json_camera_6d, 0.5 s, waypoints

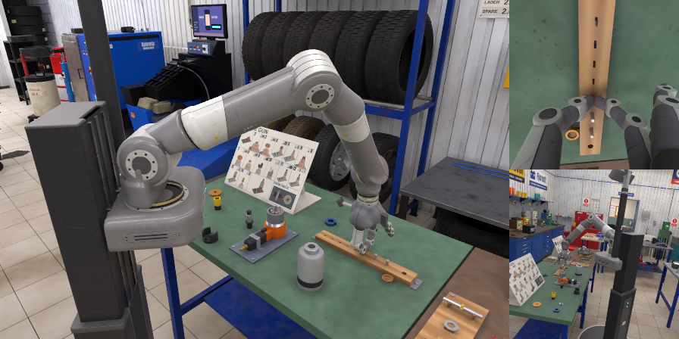R 351 248 1164, 9 88 47, 71 -39 58, 0, tips 0 -12 176, 30 108 170, 0 9 178, -30 112 167. Base. Camera 752, -2 -91 -40
{"arm": {"position": [0.351, 0.248, 1.164], "rotation": [-0.694, -0.281, 0.663, 0.714, -0.385, 0.585], "gripper": 0.000, "thumb": [0.000, -0.012, 0.176], "index": [0.030, 0.108, 0.170], "middle": [0.000, 0.009, 0.178], "ring": [-0.030, 0.112, 0.167]}, "base": [0.000, 0.000, 0.000]}

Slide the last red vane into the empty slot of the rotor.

{"arm": {"position": [0.351, 0.237, 1.160], "rotation": [-0.694, -0.281, 0.663, 0.714, -0.385, 0.585], "gripper": 0.000, "thumb": [0.000, -0.002, 0.172], "index": [0.030, 0.109, 0.170], "middle": [0.000, -0.006, 0.170], "ring": [-0.030, 0.100, 0.175]}, "base": [0.000, 0.000, 0.000]}
